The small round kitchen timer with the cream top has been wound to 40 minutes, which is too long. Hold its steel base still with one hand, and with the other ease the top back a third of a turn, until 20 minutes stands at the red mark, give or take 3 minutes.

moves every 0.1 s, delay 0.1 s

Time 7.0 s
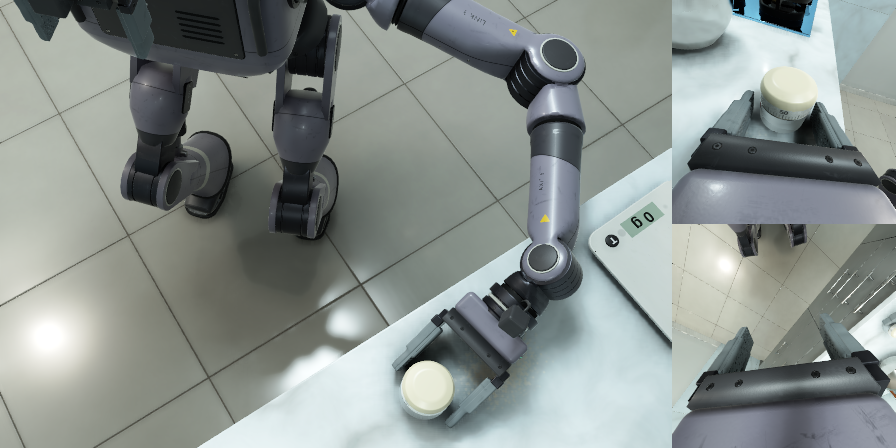C567 R439654368500600500598500479094e395634413 L527722288429533438434500575061e573707394

L500501500500500500490
L500501500500500500490
L500501500500500500490
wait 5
R501502499500505500479 L499492501
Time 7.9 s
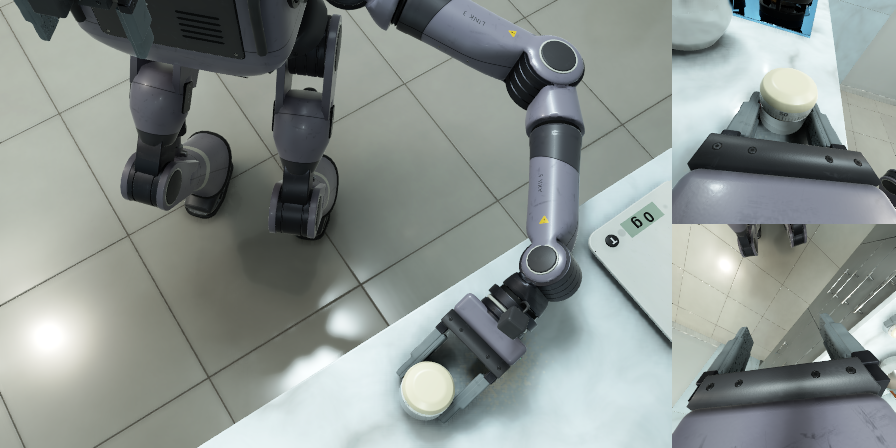C567 R439654368500600500598500479094e395634413 L527722287429533438434500575061e573707394

R501505498500511500500 L497482502500501500500
R501511497500517500500 L490471508499505500500
R502516496500521500500 L480469517500509500500
R502522495500523500500 L469475527500515500500
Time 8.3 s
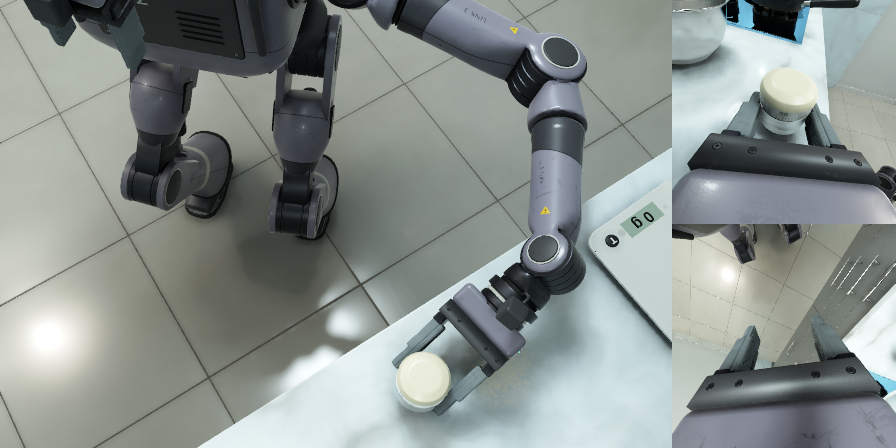C567 R440658367500600500590500457073e394634413 L523713291425534443439500579061e574705394

R502526495500524500500 L460484534500519500500
R502528495500524499500e493497503 L453492539500522501500
R503530495500523499500e496497503 L451496541500524501500
R502531496500524500500 L451498542500524501500
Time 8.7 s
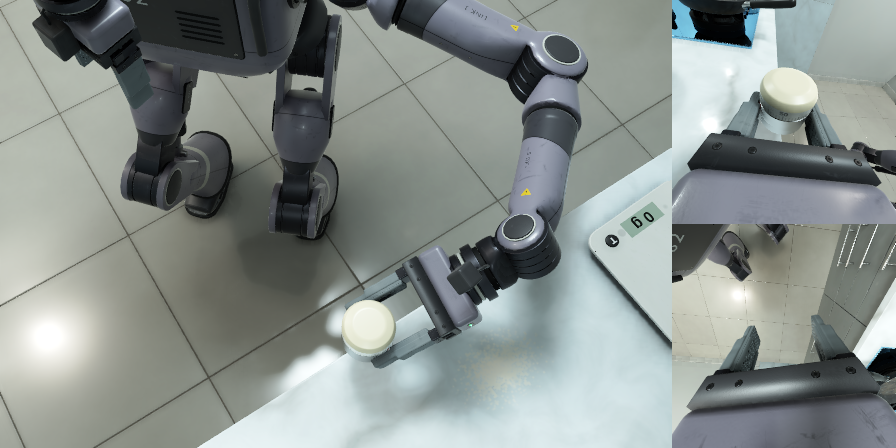C567 R441670365500600500570500428073e391633413 L504708307411534469467500594061e573705392

R502531496500524500500 L451499542500524500500
R502530496500523500500 L452500542500524500500
R502529496500523500500 L452500542500523501500
R502526496500524500500e497503495 L452501542500523501500
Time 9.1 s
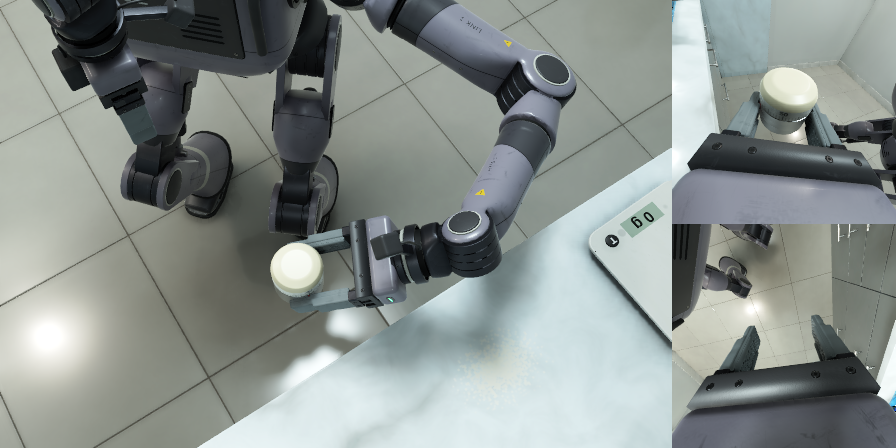C567 R442683363500600500540500409073e391633413 L483708326406534501501500600061e568709386

R501522497500523500500 L452502542500524500500
R501516498500520499500e498503496 L452502542500524500500
R501511499500516500500e497503496 L453501542500523500500e472510473
R500506499499511500500e498502497 L453501542500523500500e468509472
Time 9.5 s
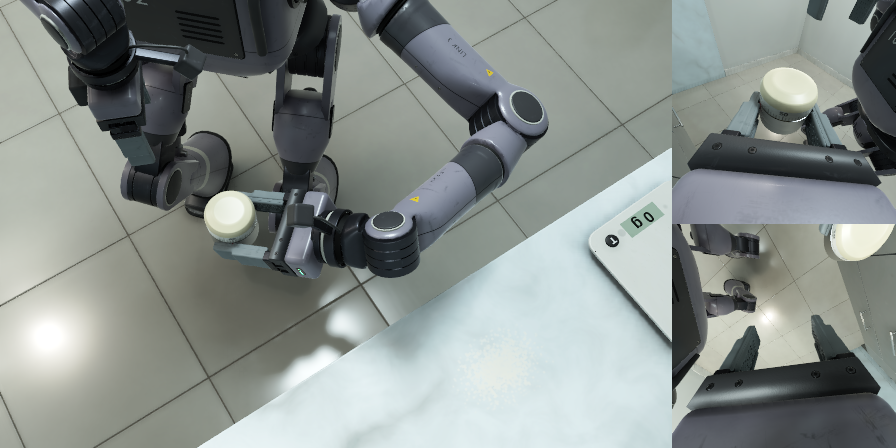C567 R443691362500600500511500401073e390635411 L463709344412534534536500593061e558715375

R500504499499507500500 L454501541500523501500e463508472
R500501500500504500500 L460501536501520501500e463508476
L468500529501516500500
L477500520500511500500
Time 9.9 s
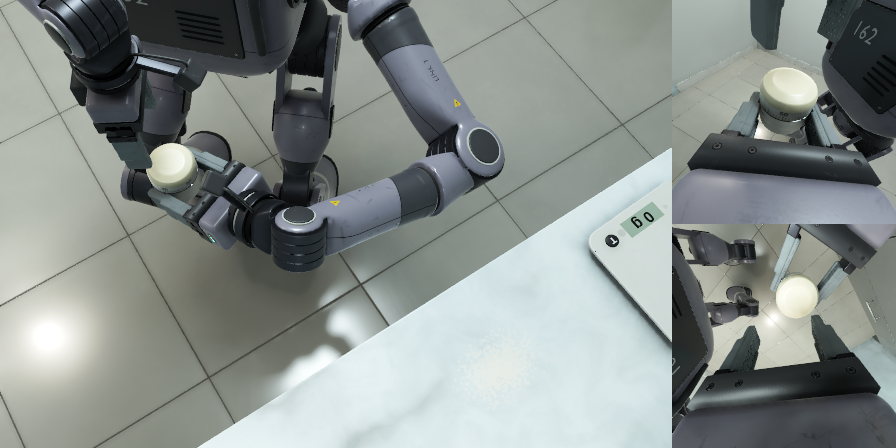C567 R443692362500600500504500400073e390634411 L444710361428534560564500577061e542718365

L484499514500508500500
L492499507
hold
R501500500
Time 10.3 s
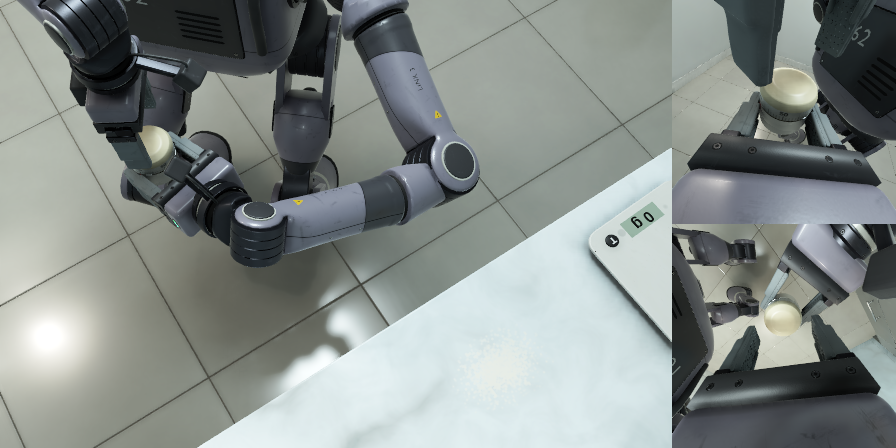C567 R443692362500600500504500400073e390635411 L441710363431534564567500574061e537718362

hold
R500501500
R499507501
R498514501
R499517501 L500500500
R500516501
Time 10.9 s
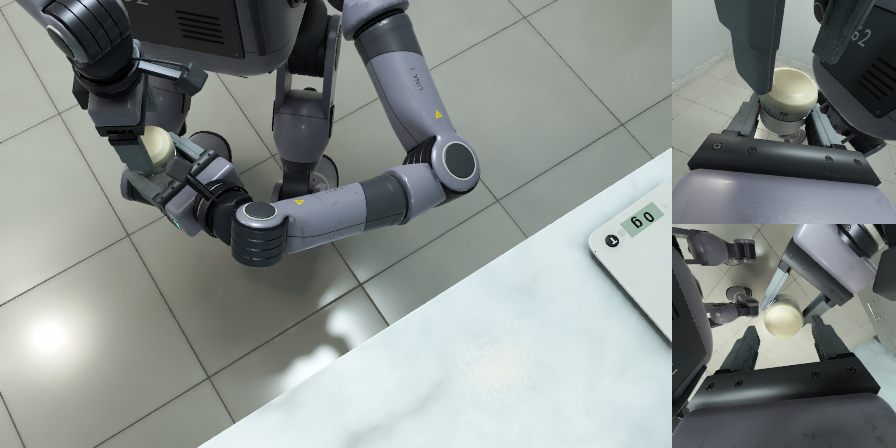C567 R442696362500600500504500400073e389635410 L441710363430534564567500574061e537718362

R500513501
R499509500500500500479
R499505500
hold
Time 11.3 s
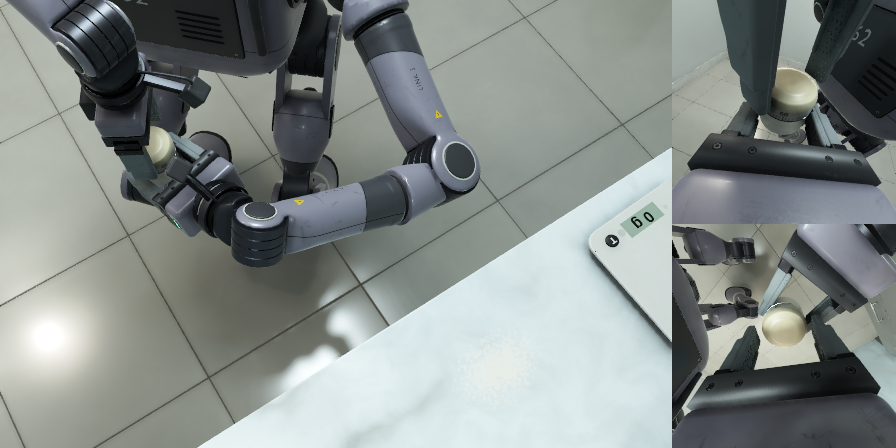C567 R442701362500600500504500400065e388636409 L441710363430534564567500574061e537718362

hold
hold
hold
R501500500500491500500
R501500500500481500500
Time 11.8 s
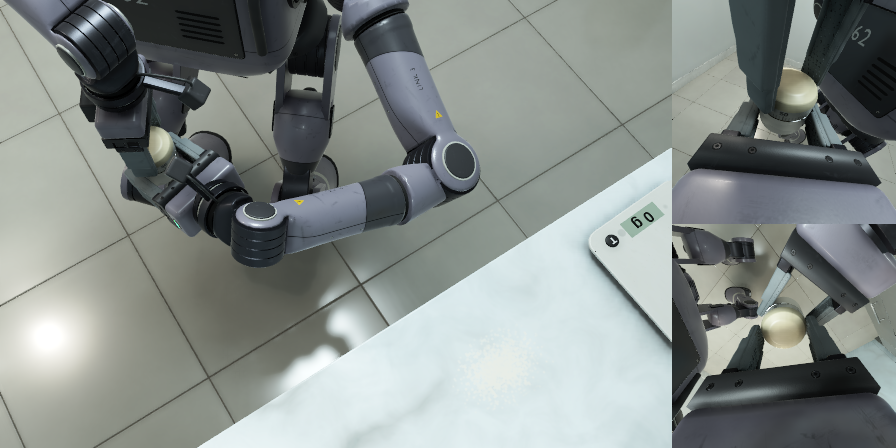C567 R442701362500600500506500400060e388636409 L441710363430534564567500574061e537718362

R500501500500472500500e494505494
R500501501500465499500
R500500501500460500500
R500500501500458500500e492509490
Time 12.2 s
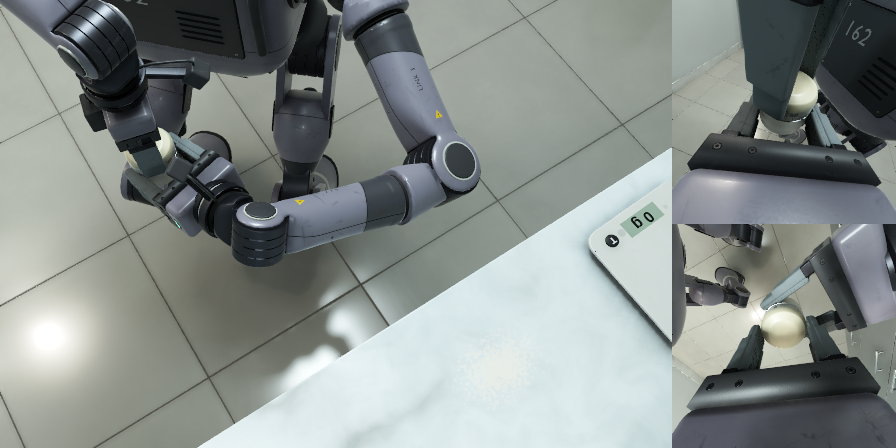C567 R442701362500600499555500417060e384639405 L441710363430534563567500574061e537718362

R501501500500457500500
R501501501500456500500
R500500501501455500500e493510489
R500500501501456500500
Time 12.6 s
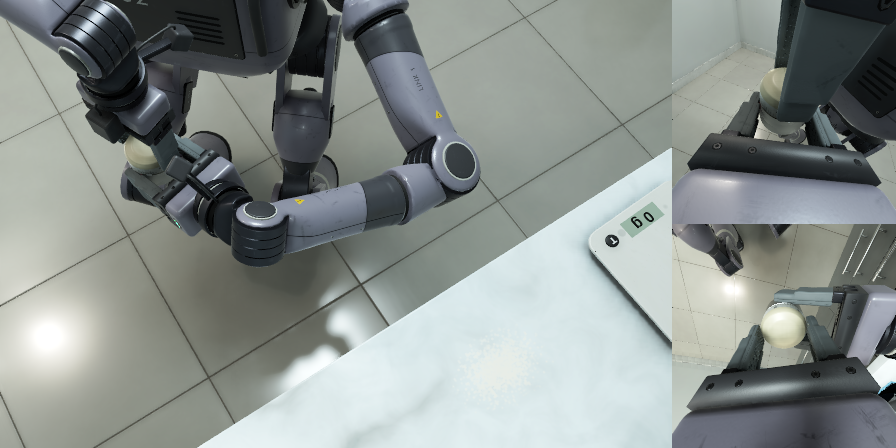C567 R442701362500600499591500459060e381643401 L441710363431534563567500574061e537718362

R500501501500456500500
R500501501500457500500e495510491
R500501501501462500500
R500500501501469500500
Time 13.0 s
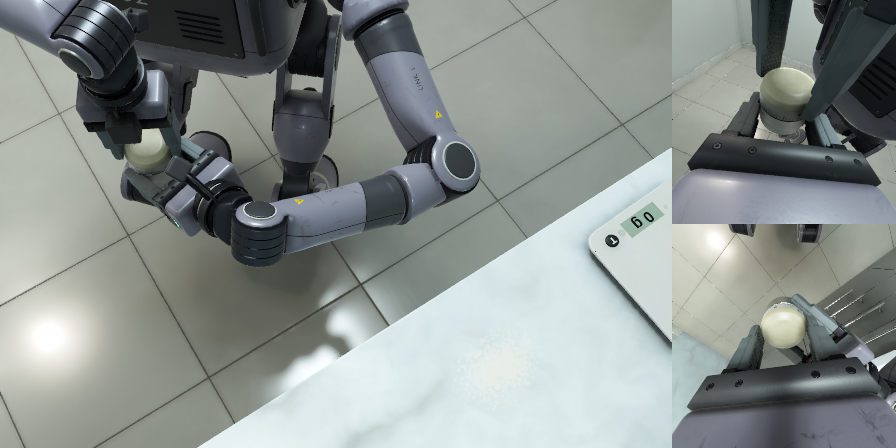C567 R442701362500600499598500521060e379647397 L441710363430534563567500574061e537718363

R500501501500477500500
R500501501500484501500
R500500501500492501500
hold
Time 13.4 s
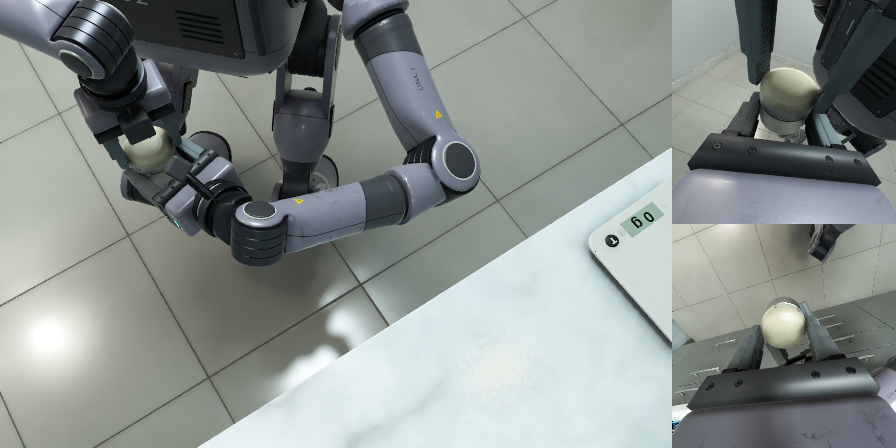C567 R442701362500600500587500550060e378650395 L441710364430534563567500574061e537718363

hold
R500501501500500500514
hold
hold
hold
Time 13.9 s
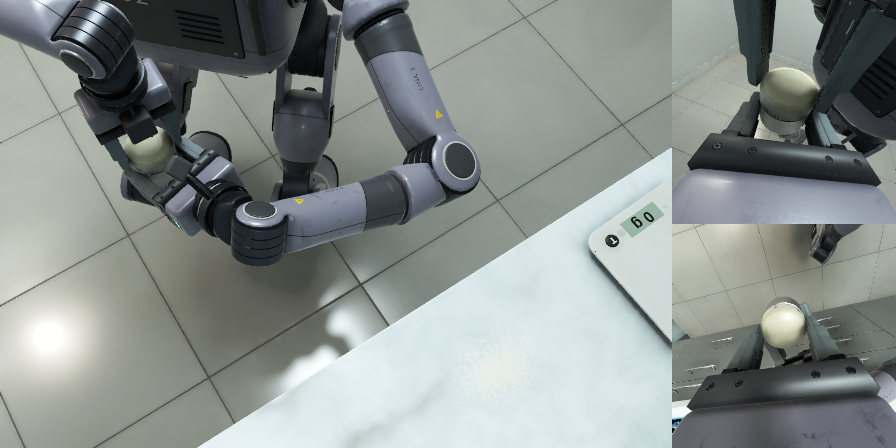C567 R442701362501600500586500551060e378650395 L441710364430534563567500574061e537718363

hold
R500500500
R499495500
R499488500
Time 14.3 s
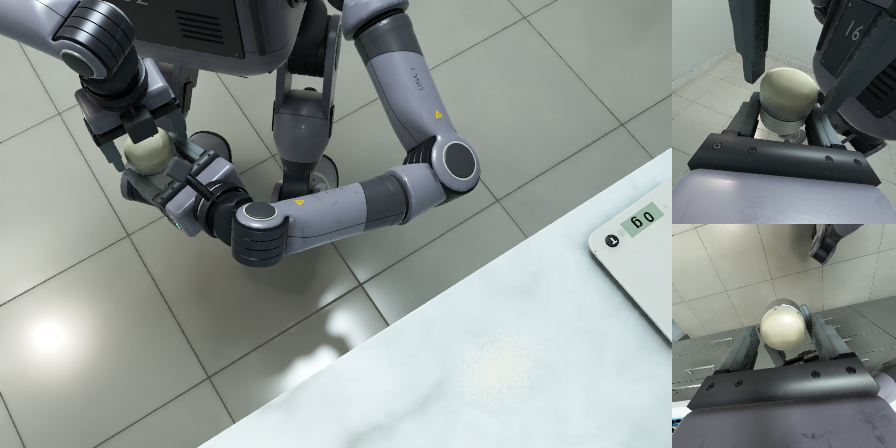C567 R442700362500600500586500551074e378649395 L441710363430534563567500574061e537718362

R496480502e500491508
R490473505
R485472508 L504499497500498500500
R485479509 L511499490500495500500
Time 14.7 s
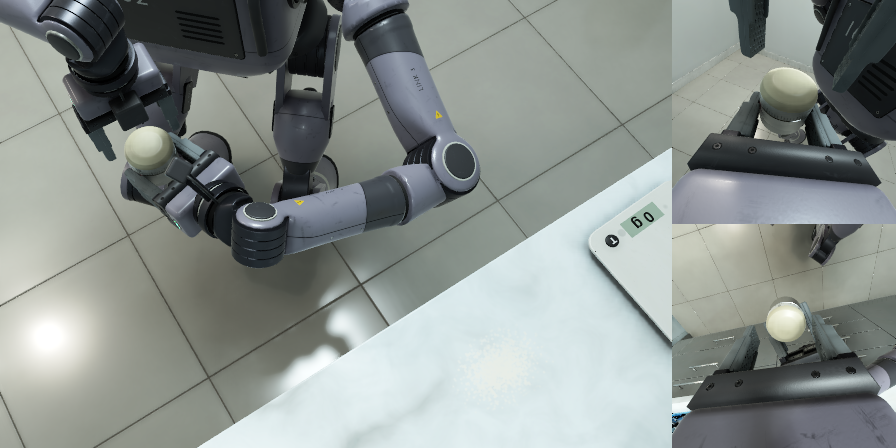C567 R439691364500600500586500551074e376645399 L441710363430534563567500574061e538718363

R487487508 L522500480500490500500
R489492506 L534500470500483500500
R493496504 L542499464500479501500
L544498462500479500500
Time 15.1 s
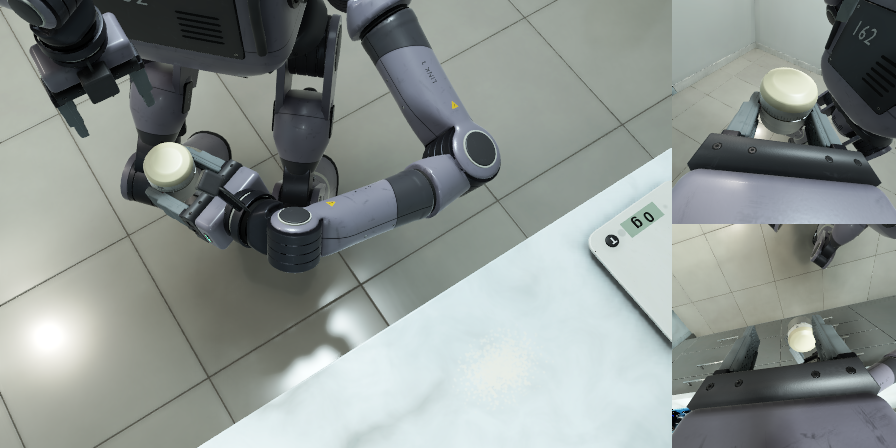C567 R434686367500600500586500551074e371644402 L452710353419534549552500586061e552717371

L543498461500479500500
R500500500 L543498461500478500500
L544498461500478500500
L544498461500479500500
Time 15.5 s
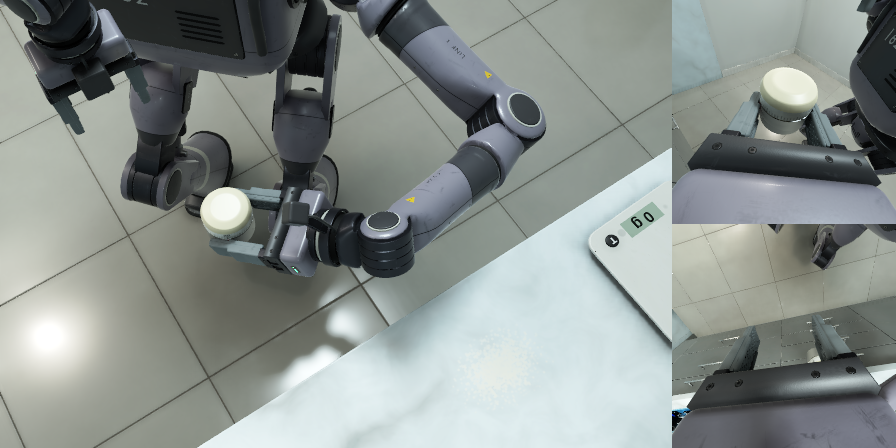C567 R434686367500600500586500551074e371644402 L471709336408533520522500598061e564712382

L544499461500479500500e519485521
L544499462500478500500
L545499462500478499500
L544499461500478500500
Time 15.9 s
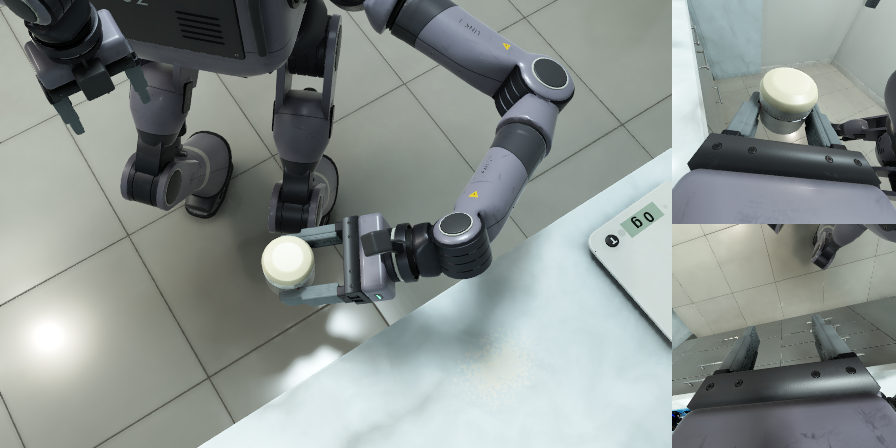C567 R434686367500600500586500551074e371644402 L490708320406533490489500599061e571707390

L544500461500478500500
L545501461500478500500
L545503462500479500500
L544507462500479500500
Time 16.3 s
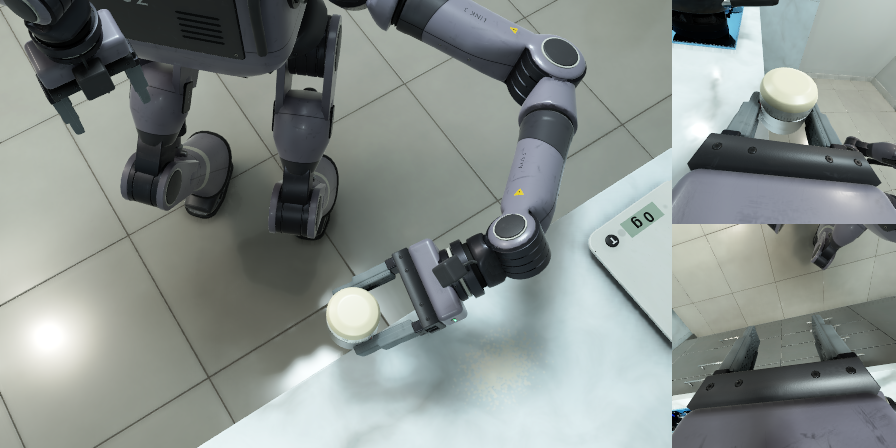C567 R434686367500600500586500551074e371644402 L509708303414533461458499591061e573705393

L540512466500480499500
L533518473499484499500
L522522482499489500500
L511524490500494500500
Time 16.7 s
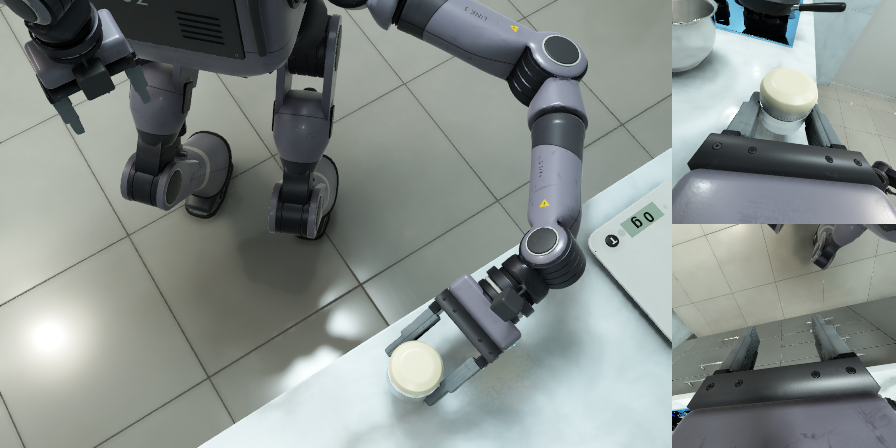C567 R434686367500600500586500551074e371644402 L525715289427533440436500577061e573706394

L504520497
L501514500
L499507500
L499502500
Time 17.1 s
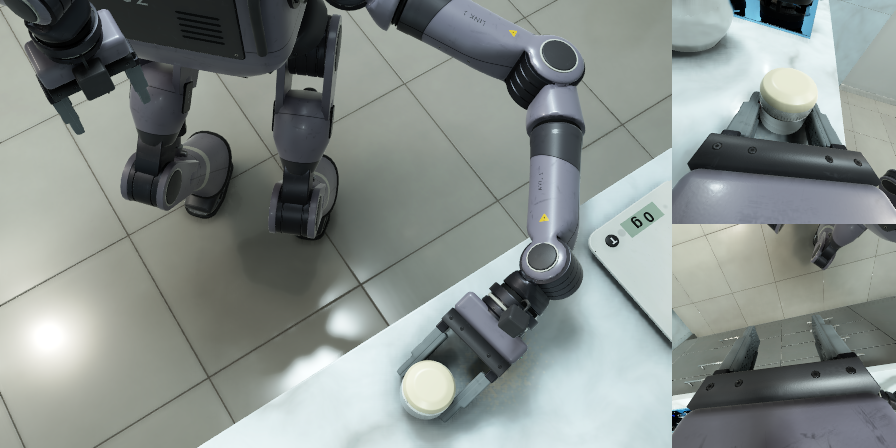C567 R434686367500600500586500551074e371644402 L527722288429533437434500575061e573707394

hold
hold
L499502500500500500525
hold
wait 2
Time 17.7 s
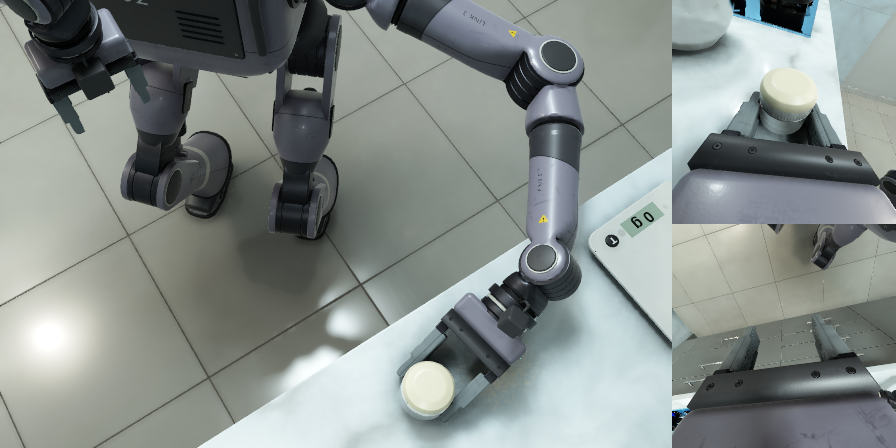C567 R434686367500600500586500551074e371644402 L527722287430533437433500575084e573707394

L499501501
hold
L502499503
L508497507
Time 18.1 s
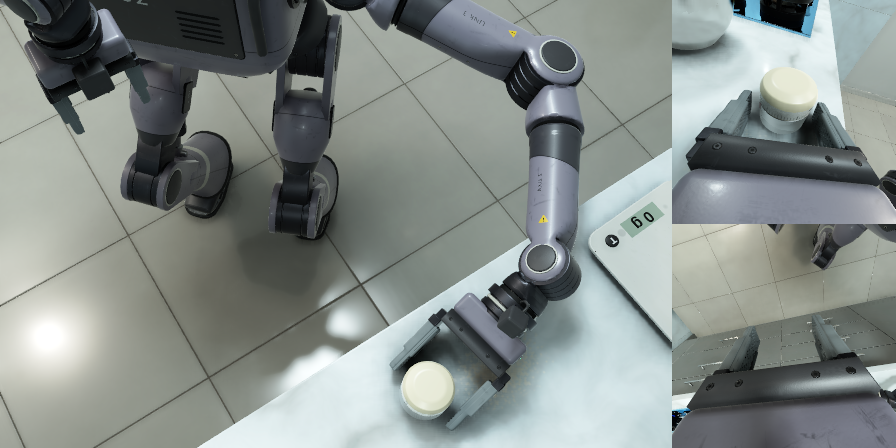C567 R434686367500600500586500551074e371644402 L527722288429533438434500575086e573707394

L515491513
L521484518
L523478520
L522475519
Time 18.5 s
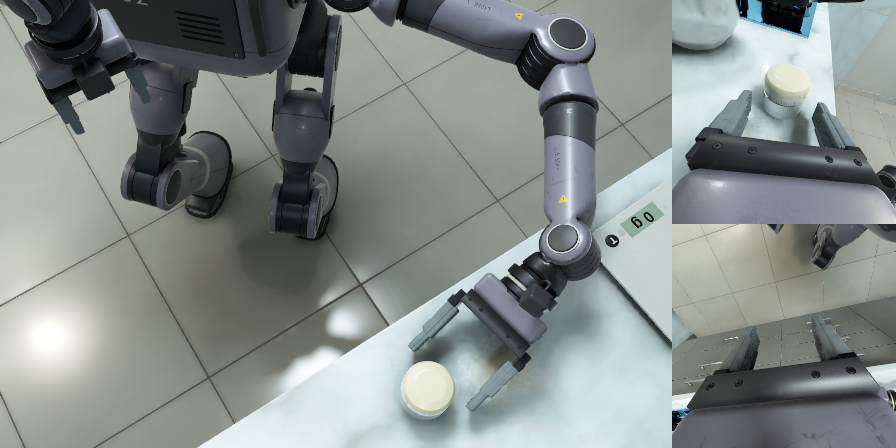C567 R434686367500600500586500551074e371644402 L535716295430533437434500575086e577700402

L518475516
L514478513
L510483509
L507488506
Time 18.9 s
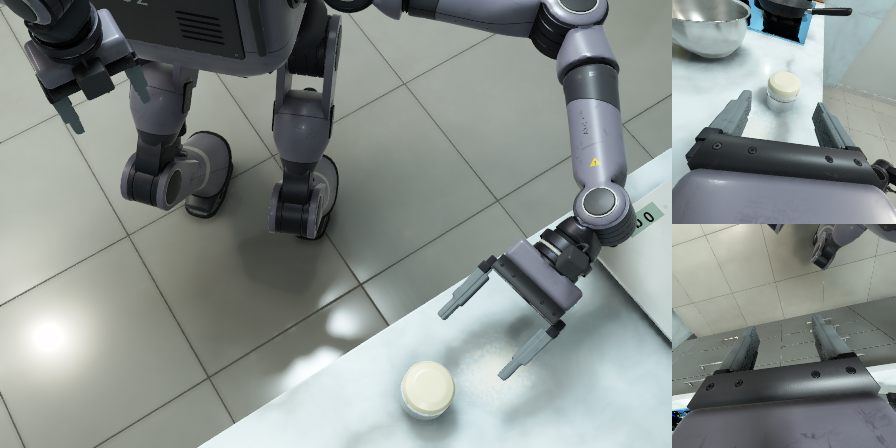C567 R434686367500600500586500551074e371644402 L542707301430533437434500575086e579693407

L504492504
hold
hold
hold
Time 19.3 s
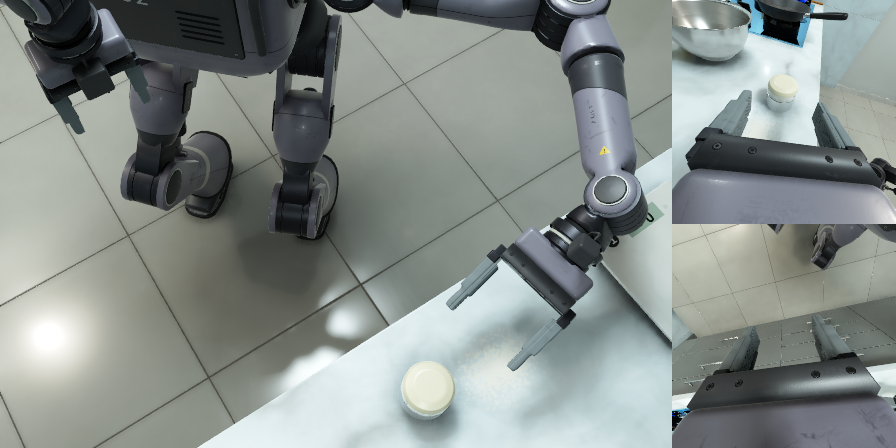C567 R434686367500600500586500551074e371644402 L543705302429533438434500575086e580692408

hold
hold
hold
hold
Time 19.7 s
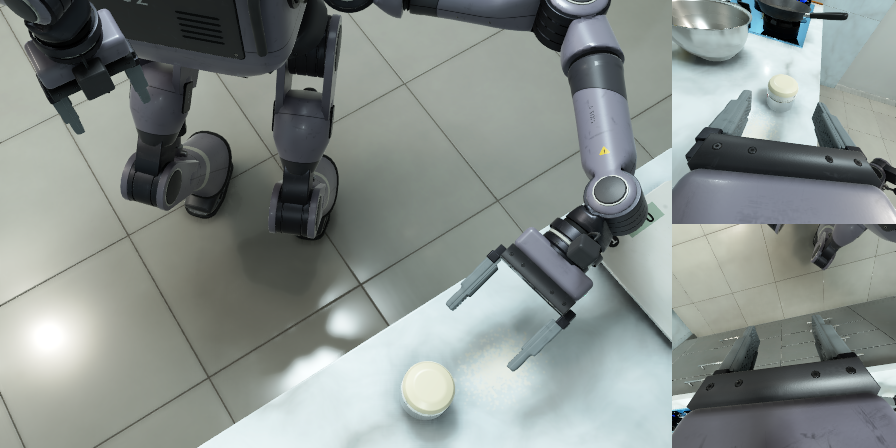C567 R434686367500600500586500551074e371644402 L543705302429533438434500575086e580692408

hold
hold
hold
hold
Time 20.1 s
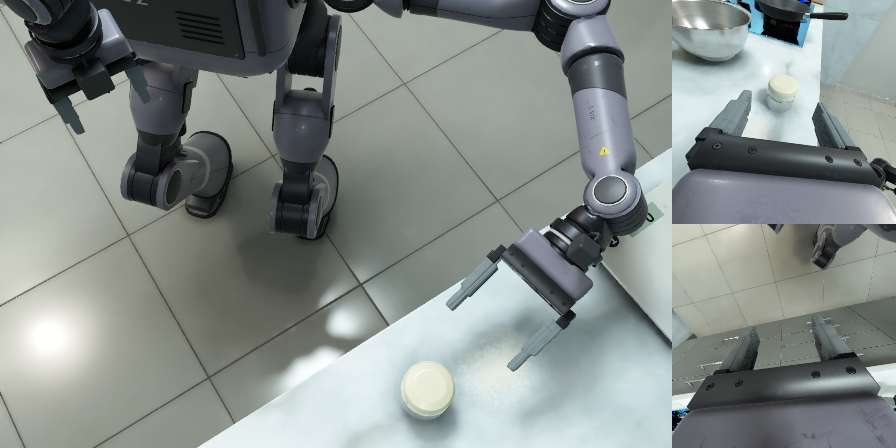C567 R434686367500600500586500551074e371644402 L543705302429533438434500575086e580692408

hold
hold
hold
hold
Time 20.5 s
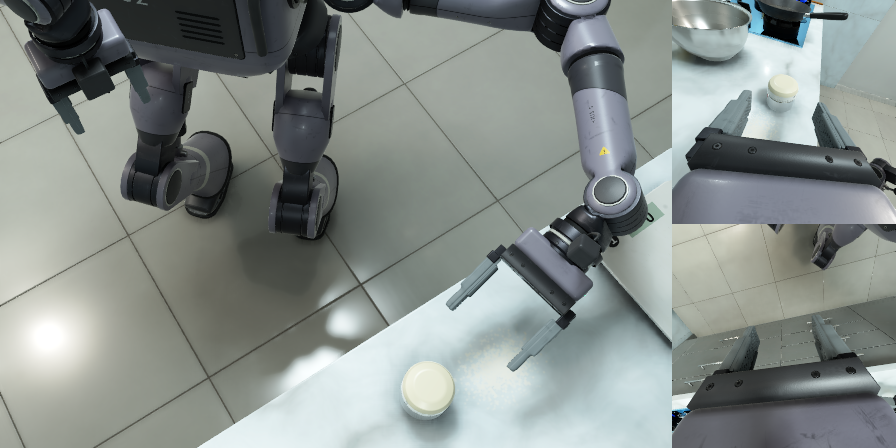C567 R434686367500600500586500551074e371644402 L543705302429533438434500575086e580692408

done
